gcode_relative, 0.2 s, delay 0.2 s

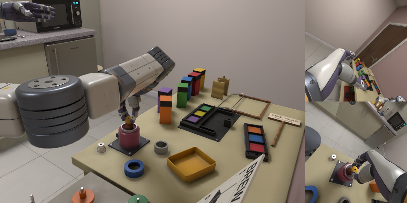R 547 -403 100, 0 0 -100, 16 99 0, 16, tips 14 30 124, 23 62 126, 6 61 125, -10 42 56, -22 41 51. L 587 48 386, 28 -94 -17, -96 -27 -6, 96, tips 15 12 123, 21 -106 124, 4 -106 125, -13 -107 122, -28 -104 102. Camera 30 -847 471, 75 51 -42, 57 -82 2

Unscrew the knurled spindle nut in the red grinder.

T1 G91 G1 X-0.3 Y0.2 Z0.5 A-0.2 B0.0 C22.1 S1.4
